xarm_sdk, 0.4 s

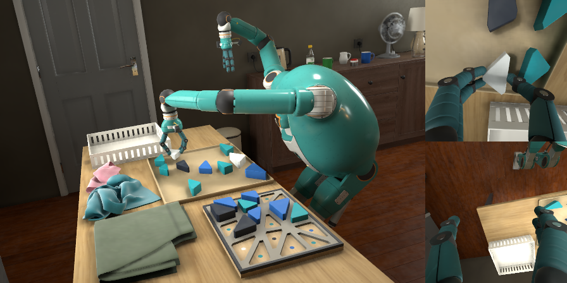R 299 -400 1093, 0 0 -100, 0 100 0, 126, tips 0 -75 146, 12 74 147, -12 74 147. L 627 -44 810, 0 0 -100, 98 21 0, 34, tips 0 26 145, 12 -25 146, -12 -25 146. Base. Camera 658 1480 1361, -12 -94 -33, -98 16 -9
right.set_servo_cartesian([298.8, -400.3, 1093.1, 180.0, 0.0, 179.9])
right.set_gripper_position(850)
right.move_thumb(0.0, -74.9, 145.6)
right.move_index(11.5, 73.7, 146.7)
right.move_middle(-11.5, 73.7, 146.7)
left.set_servo_cartesian([627.1, -44.3, 810.1, 179.9, 0.2, 102.2])
left.set_gripper_position(229)
left.move_thumb(0.0, 26.0, 145.3)
left.move_index(11.5, -24.9, 146.2)
left.move_middle(-11.5, -25.4, 146.2)
base.move(0.0, 0.0, 0.0)

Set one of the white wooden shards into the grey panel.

right.move_index(11.5, 73.6, 146.8)
right.move_middle(-11.5, 73.6, 146.8)
left.set_servo_cartesian([626.9, -44.4, 829.1, 179.9, 0.2, 102.2])
left.set_gripper_position(130)
left.move_thumb(0.0, 20.6, 144.1)
left.move_index(11.5, -21.2, 145.5)
left.move_middle(-11.5, -21.7, 145.2)
base.move(0.0, 0.1, 0.0)
